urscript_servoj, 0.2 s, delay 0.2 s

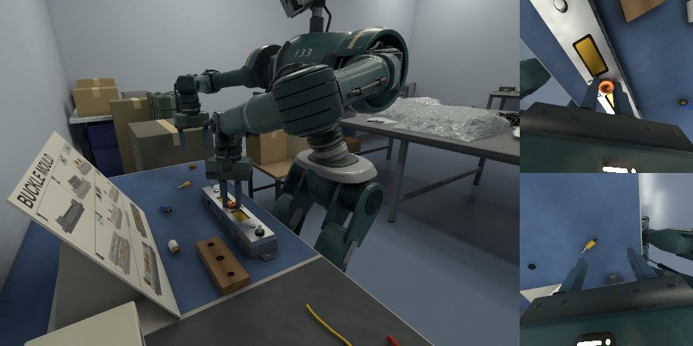R joints 69 72 -73 133 83 -92 -30, 328 -269 934, 0 0 -100, -100 1 0, 70. L joints 85 25 -106 117 -102 77 -36, 340 53 859, 1 1 -100, 76 -64 0, 24. Torso joints 397. Base. Camera 590 645 1188, -46 -81 -36, -86 50 -3
servoj([1.1978, 1.2543, -1.2808, 2.3146, 1.4419, -1.5990, -0.5223]) # right
rq_move(93) # right
servoj([1.4873, 0.4358, -1.8458, 2.0346, -1.7871, 1.3379, -0.6348]) # left
rq_move(199) # left
set_torso([0.397])
set_base([0.000, 0.000, 0.0000])

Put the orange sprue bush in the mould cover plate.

servoj([1.4877, 0.4361, -1.8459, 2.0354, -1.7873, 1.3376, -0.6344]) # left
rq_move(164) # left
set_base([0.000, 0.000, 0.0003])
